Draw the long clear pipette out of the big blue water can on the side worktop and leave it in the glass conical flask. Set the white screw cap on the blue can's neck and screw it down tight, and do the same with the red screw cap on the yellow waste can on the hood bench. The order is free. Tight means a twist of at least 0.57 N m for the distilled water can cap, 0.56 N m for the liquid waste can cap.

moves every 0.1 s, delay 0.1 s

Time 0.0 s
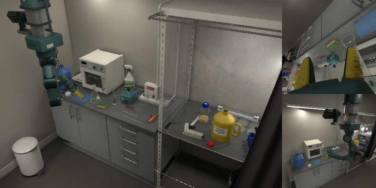C531 R362795739550582526448505585092e339753650

hold
B503500500
B511500500
B521500500
B532501500
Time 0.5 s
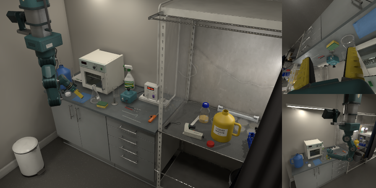C531 R359795741550582526448505585092e335753653

B542501500
B551500500
B557500500
B562501500
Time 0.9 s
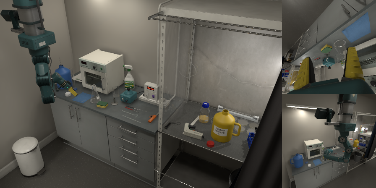C531 R344795751550582526448505585092e323753660

B565501500
B567501501
B567501501
B565501500
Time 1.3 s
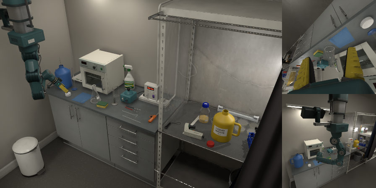C531 R316795767550582526448505585092e293753679

B561501500
B556500500
B550500500
B541501500
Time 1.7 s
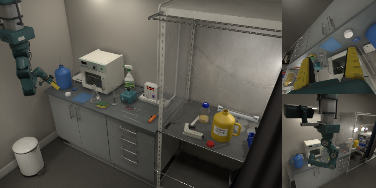C531 R297795779550582526448505585092e276753689

B532501500
B517500500
hold
hold
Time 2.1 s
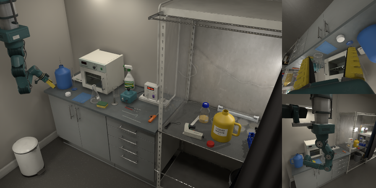C531 R287795785551582526448505585092e264753696

hold
hold
hold
R499495505503505503500
R499488511505512506500
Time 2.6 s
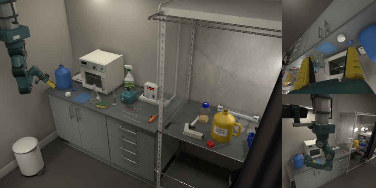C531 R287795785550582526449504586092e264753697

R498482518508519509500
R498479522511523512500
R498477525512526514500
R497477527512527514500
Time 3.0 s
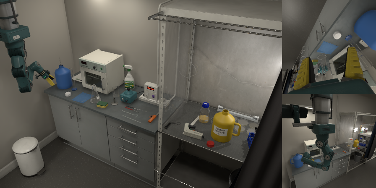C531 R286789792546586524471488595092e261754705

R497477529513528514500
R497479528513528514500
R498480528513527514500
R498481529512527515500
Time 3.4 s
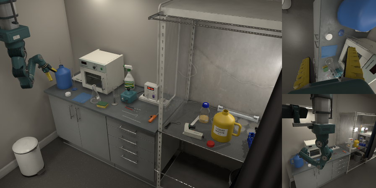C531 R285779804537590524517468593092e259753721

R498482530512528515500
R497483531511528515500
R498484531509528515500
R498485532508528515500
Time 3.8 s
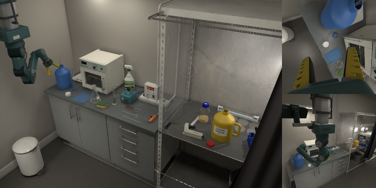C531 R284770818525593527565463567092e258748739

R498487533508529515500
R498488533508529516500
R498489534508528516500
R498490534508528516500
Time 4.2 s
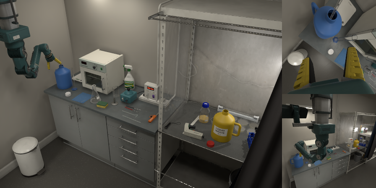C531 R283765831517595528591474534092e259744750

R498492532508526514500
R499494528507523512500
R499496521505517510500
R500497515504511507500
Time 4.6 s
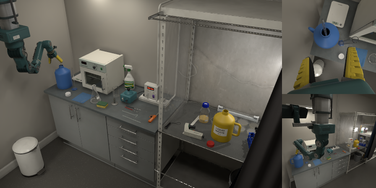C531 R282762845508594533600493494092e261738760

R500500507502506503500
hold
hold
hold
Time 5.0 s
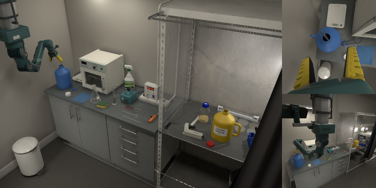C531 R282761849506594535598500483092e261736762

hold
R501503510501499500460
R503507520501499500460
R504508526500500500460
R504509526500500500460
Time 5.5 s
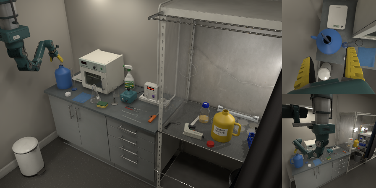C531 R283763853506593535599500484085e262735764

R504509524
R504509521
R503508518
R502506515
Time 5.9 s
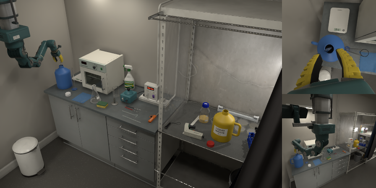C531 R284767864506594535599500484045e263727774

R502504509
hold
hold
R499500499500500500460
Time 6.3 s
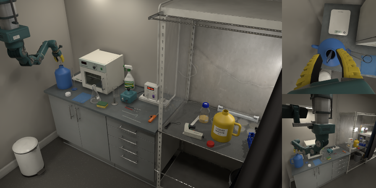C531 R285769868506593535599500484045e263725775

R500500500500500500460
R500500500500500500460
R500500500500500500468
hold
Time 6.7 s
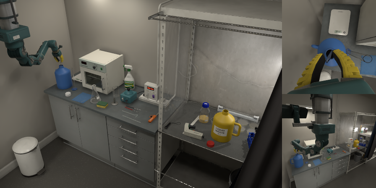C531 R285769867506593535599500484012e263725775

hold
hold
hold
R500490499
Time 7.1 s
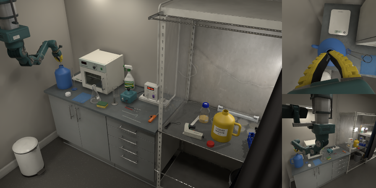C531 R285769867506593535599500484001e263725775

R500478497
R499464495
R499455493
R498449493
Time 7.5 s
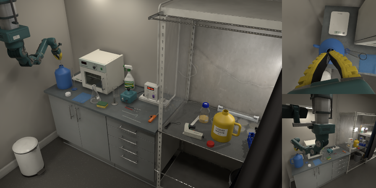C531 R284757866506593536599500484000e263723775

R499446492
R499445492
R499445492
R498445492
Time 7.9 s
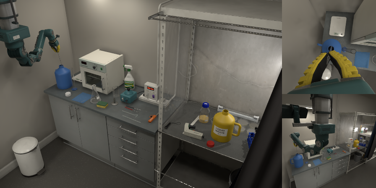C531 R284734862506593536599500484000e263715779

R498445492
R499445492
R500446491
R506449489499501500500
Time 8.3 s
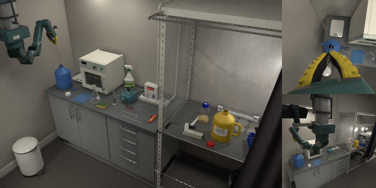C531 R283711859506593536599500484000e263701782

R515454485499503500500
R529469479498507501500
R540485475497510501500
R547497474496511501500
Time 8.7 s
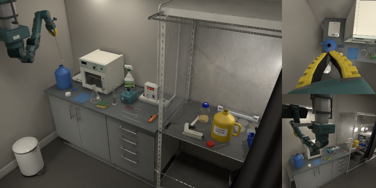C531 R292694851507594533597501477000e268686777

R548501475496511501500
R548503475496511501500
R548503474496512501500
R548504473496512501500
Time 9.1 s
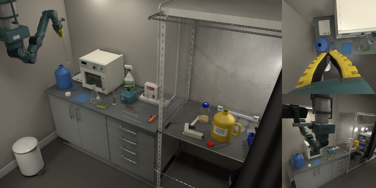C531 R313694840510596526592501461000e278682772

R547505472496511501500
R546505471497511501500
R545506471498512501500
R545508470499513500500e519501489
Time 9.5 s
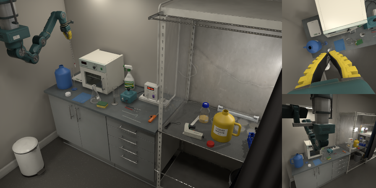C531 R334697828512597520584501445000e288680768

R544509469500513499500
R543510468500512499500
R542512468500513499500
R539513468500515499500
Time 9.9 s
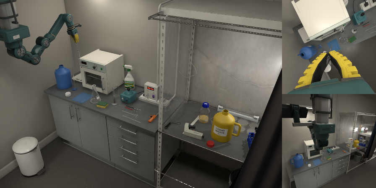C531 R353701815516597517572500431000e296682762

R537513469500517499500
R537516470500513499500
R536520471500508499500
R533524473500504499500
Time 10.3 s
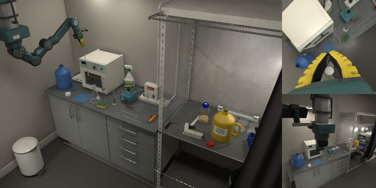C531 R368706803519597514557500418000e302685758

R528525477
R520522484
R512517490
R506508496
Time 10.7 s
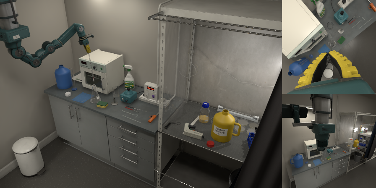C531 R380717793520597513554500416000e307689754

R501502499
hold
hold
R494506501
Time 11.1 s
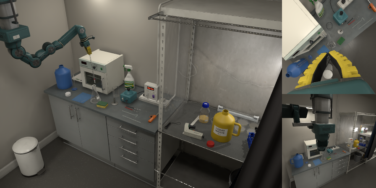C531 R381719792520597513554500416000e308690753

R490514502
R491521501
R497523500
R500525499
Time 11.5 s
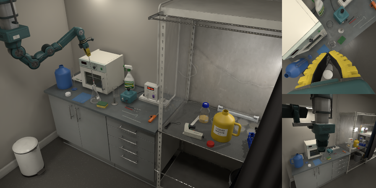C531 R378724793521597513554500416000e305695752

R501527500
R501531500
R502535499
R502539499
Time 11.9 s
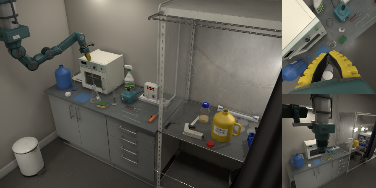C531 R378736792520597513554500416000e304701751

R502542499
R502542499
R502539499
R502529500
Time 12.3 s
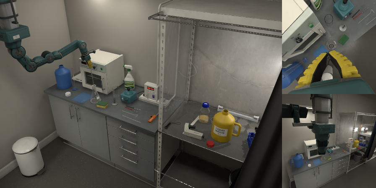C531 R379754792520597513554500416000e303709750

R501521500
R501515500
R500513500
R501512500
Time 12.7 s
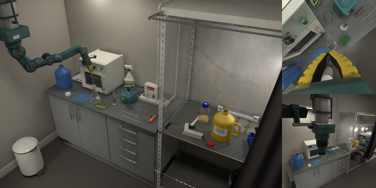C531 R380765792520597513554500416000e302714749

R500512500e500508500
R500507500
hold
hold
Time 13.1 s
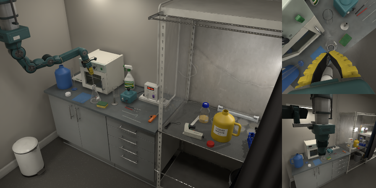C531 R380769792520597513554500416000e302716749

hold
R500500500500500500540
R500500500500500500540
R500500500500500500540
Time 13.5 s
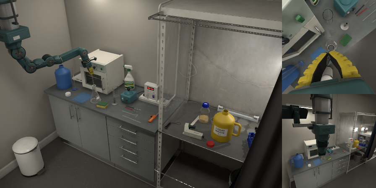C531 R380769792520597513554500416008e302716749

R500500500500500500534
hold
hold
R499499499500500500540
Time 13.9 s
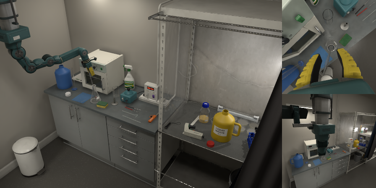C531 R380769792520597513554500416050e302716749

R493496495500500500540
R484492490500500500533
R474487484
R466484481
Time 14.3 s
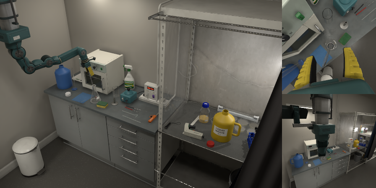C531 R377767790521597513554500416085e299717747

R459485484
R454488489
R454493497500496500500
R457499505501492500500
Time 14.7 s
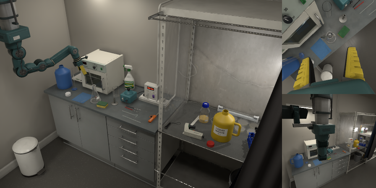C531 R357760783521597514555500416092e282724736

R460503512502489500500
R461506517502486499500
R459509520502485498500
R457510523503486498500
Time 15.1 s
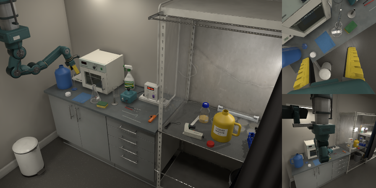C531 R342761787521596519567500426092e274726731

R456510524503487499500
R456510523502487499500
R456510523502487499500
R456510523503487499500
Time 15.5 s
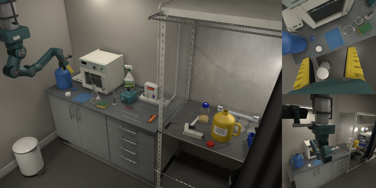C531 R323765797519595526580500441092e266729726

R460509522503488499500
R465508518502490499500
R475505513502492499500
R484503508502495500500
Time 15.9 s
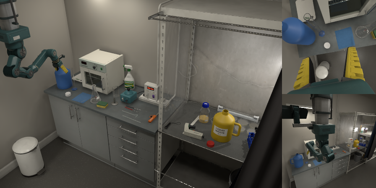C531 R304769806516593533590500457092e262732722

R493502504501498500500
R498501502
hold
hold
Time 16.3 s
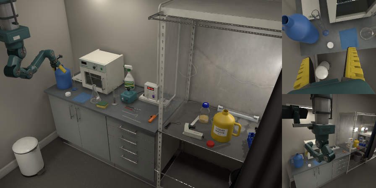C531 R301770808516593534591500459092e262732722

hold
hold
hold
hold
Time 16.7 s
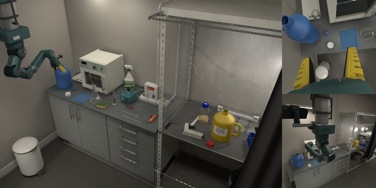C531 R301770808515593534591500459092e262732722

hold
R501501500
R501506500
R500512500e500519501
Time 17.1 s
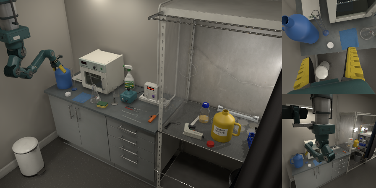C531 R302770808515593534591500459092e262732722

R499519499e500528502
R500524500e500527501
R500527500e500524500
R500526500e500523500
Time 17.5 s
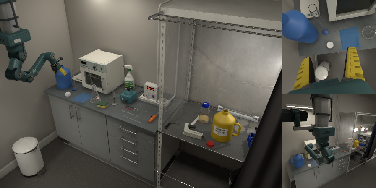C531 R301780808515593534591500459092e262744722

R500523500e500522500
R500522500e500522500
R500522500e500522500
R500521500e500521500
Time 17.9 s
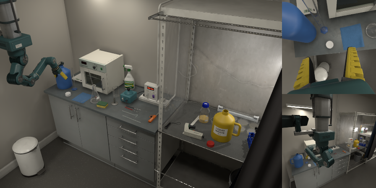C531 R301790808515593534591500459092e262754722

R500520500e500520500
R500519500e500520500
R500520500e500520500
R500519500e500520500
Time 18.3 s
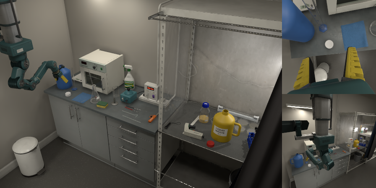C531 R301798808515593534591500459092e262760722

R500520500e500520500
R500519500e500520500
R500516500e500519501
R500509500e500514501
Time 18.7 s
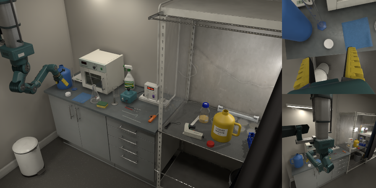C531 R301806808515593534591500459092e262769722

hold
hold
hold
hold
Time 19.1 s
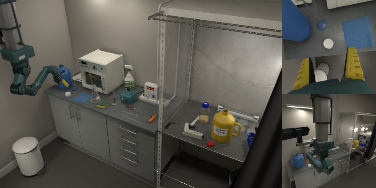C531 R301809808515593534591500459092e262772722

hold
R502510505
R505521510
R507530514
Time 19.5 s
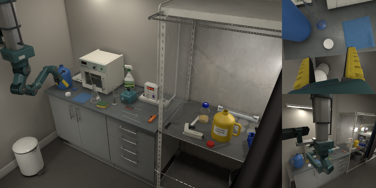C531 R302812809515593534591500459092e262773724

R507533516
R505529513
R503520509
R502511504
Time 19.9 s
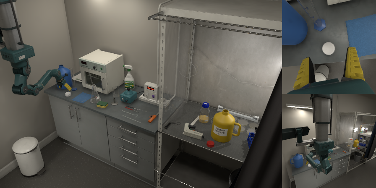C531 R305823815515593534591500459092e263775728

hold
hold
hold
R500509503500499500482
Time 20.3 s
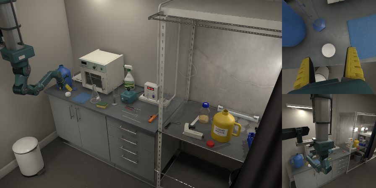C531 R305826816515593534591500459092e264776729

R501519506
R502524508
R502525508
R502523507
